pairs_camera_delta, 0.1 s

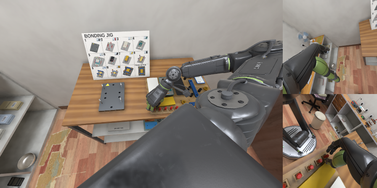R 76 79 588, 1 56 83, -80 51 -33, 19, tips 15 30 125, 24 64 125, 6 64 125, -10 40 67, -21 39 60. L -523 44 94, 0 56 83, 60 67 -45, 96, tips 15 12 123, 21 -106 124, 4 -106 125, -13 -107 122, -28 -104 102. Base. Head -37 56. Camera 582, 0 -56 -83

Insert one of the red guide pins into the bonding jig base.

R: position x=+0 y=+4 z=+5 grip=+1 thumb thumb_x=+0 thumb_y=+0 thumb_z=+0 index index_x=+0 index_y=+0 index_z=+0 middle middle_x=+0 middle_y=+0 middle_z=+0 ring ring_x=+0 ring_y=+0 ring_z=+0 little little_x=+0 little_y=+0 little_z=+0 | L: position x=+0 y=+0 z=+0 | base forward=+0 left=+0 turn_left=+0.0
